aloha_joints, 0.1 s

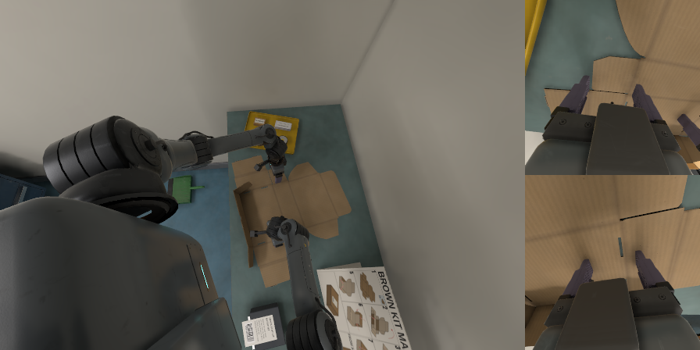R joints 33 -12 -93 44 -49 -43 138, 269 111 815, 0 0 -100, -12 -99 0, 80. L joints 8 28 -10 60 -57 -48 49, 393 371 832, -1 -9 -100, -13 -99 9, 80. Torso joints 672. Base. Head 66 69. Camera 183 50 1779, 15 33 -93, 91 -41 0
[0.142, 0.487, -0.168, 1.055, -0.996, -0.846, 0.848, 0.85, 0.571, -0.210, -1.630, 0.776, -0.848, -0.743, 2.416, 0.85, 0.672, 0.000, 0.000, 0.000, 1.153, 1.200]

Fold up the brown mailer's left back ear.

[0.193, 0.473, -0.195, 0.975, -0.953, -0.832, 0.802, 0.85, 0.561, -0.234, -1.647, 0.711, -0.807, -0.714, 2.380, 0.85, 0.670, 0.000, 0.000, 0.000, 1.151, 1.200]
